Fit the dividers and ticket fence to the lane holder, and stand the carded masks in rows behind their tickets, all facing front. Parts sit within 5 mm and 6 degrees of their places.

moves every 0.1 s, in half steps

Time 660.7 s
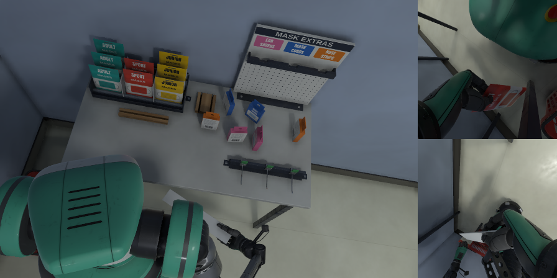C565 R558865310415511551520597511000t516541623i522555624m505554624r488552622l473554609e549777238 L433911359462583541415451521000t515459624i521446626m505448625r488450621l472450609e395794309

hold
R502490499506498499500 L493490486497500490500
R504480495513496498500 L485484467496500479500
R503470489519492497500 L477478447494498471500
R504466487523490497500 L471472434493496465500
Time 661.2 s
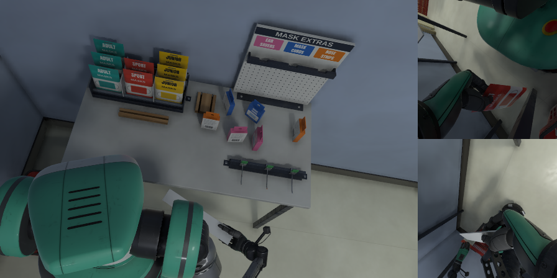C565 R558860308413508548521595522000t516541623i522555624m505554624r488552622l473554609e548777237 L430907351476589538408466521000t515459624i521446626m505448625r488450621l472450609e384792305

R504464487526488498500 L459466420495494469500t501482493m500502499
R507462487526488498500 L449462414496492475500
R507462487526488498500 L444460412497490481500
R507462487528488497500 L435460421500488487500
R507462487527490495500 L421462451499484494500
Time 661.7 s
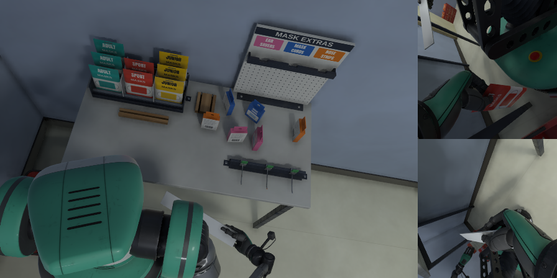C565 R560850305408500540521586547000t516541623i522555624m505554624r488552622l473554609e547776235 L415897329489593535402484513000t516459624i521446626m505448625r488450621l472450609e360780294

R506462486525490496500 L407468485499482498500
R504462487526488498500 L401474517499480503500
R506462490526488498500 L400480538499480507500
R506460490528488497500 L404482545497480508500e472450555
R506456490526488498500 L400482547497480508500e478448567
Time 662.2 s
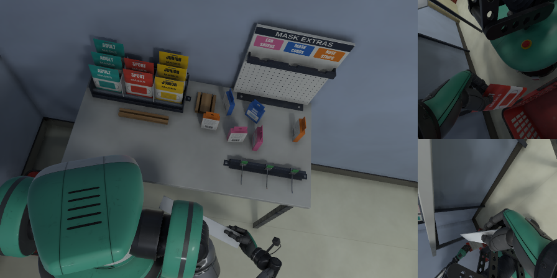C565 R562839301404496529518571568000t516541623i522555624m505554624r488552621l473554609e546775234 L389890336479593531402480495000t516459624i521446626m505448625r488450621l472450609e348766301

R504446494525488501500 L398480550498480510500e482450557
R500434500526488502500t498527486i498482492m500496498 L404476549497478508500
R497426508522488507500 L412464556496474506500
R494420514516490510500i500484493 L426452563495472507500
R492420520512492510500t501527486i504486494r500498499 L448438569494470505500
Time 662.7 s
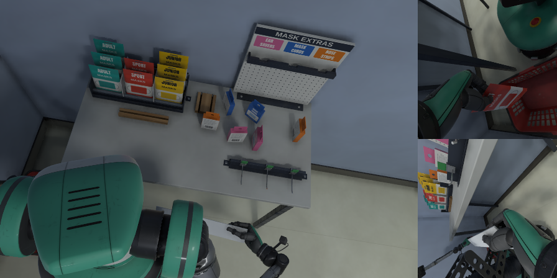C565 R561820302402488518508557582000t514541623i516556624m504554624r488550621l473554609e546773231 L366881351467592521408472473000t516459624i521446626m505448625r488450621l472450609e343752311

R491422522508494512500 L468428573493468504500e480464483
R490422525505494513500i502484493 L487418576494466501500
R489422526505494513500i499482492e508484489 L499414572494466501500
R489422526505494513500 L509412574494468501500
R489422526505494513500i502484493 L513414574493468499500
